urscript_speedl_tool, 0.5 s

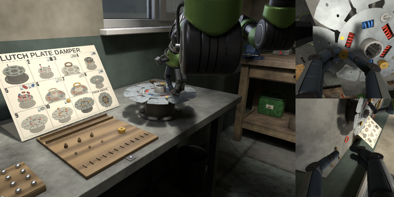R 294 189 1090, -84 52 -18, -39 -80 -46, 26, tips 0 -23 146, 12 21 147, -12 21 147. L 96 240 822, 0 100 0, -49 0 87, 14, tips 0 15 145, 12 -16 146, -12 -16 146. Base. Camera 347, 0 32 95, 100 1 0

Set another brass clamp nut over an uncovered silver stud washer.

speedl(in_tool([0.000, 0.000, 0.000, 0.00, 0.00, 0.00]), a=5) # right
rq_move(203) # right
set_thumb([0.000, 0.000, 0.000]) # right
set_index([0.000, 0.000, 0.000]) # right
set_middle([0.000, 0.000, 0.000]) # right
speedl(in_tool([-0.004, -0.002, -0.001, 0.02, 0.00, -0.07]), a=5) # left
rq_move(231) # left
set_thumb([0.000, 0.022, 0.008]) # left
set_index([0.000, -0.020, 0.007]) # left
set_middle([0.000, -0.017, 0.006]) # left
set_base([0.000, 0.000, 0.000])
